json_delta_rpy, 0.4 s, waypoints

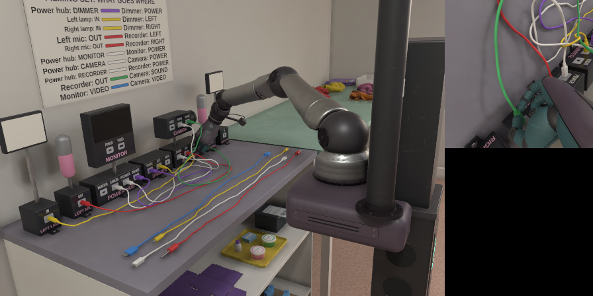R 727 -348 36, 57 -40 -72, -1 87 -49, 2, tips 18 34 106, 19 57 108, 6 45 63, -10 43 56, -22 42 51. Base. Camera -188 905 519, 53 -80 -30, -84 -54 -5

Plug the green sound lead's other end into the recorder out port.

{"arm": {"position": {"x": 12.6, "y": 2.3, "z": 1.5}, "rotation": {"roll": 0.4, "pitch": -2.6, "yaw": 1.2}, "grip": 0.00, "thumb": {"thumb_x": 2.5, "thumb_y": 26.9, "thumb_z": -18.5}, "index": {"index_x": 6.0, "index_y": -23.5, "index_z": -18.5}, "middle": {"middle_x": 0.0, "middle_y": 0.0, "middle_z": -1.0}, "ring": {"ring_x": -0.4, "ring_y": -0.4, "ring_z": 0.0}, "little": {"little_x": 0.4, "little_y": -0.1, "little_z": 0.2}}}
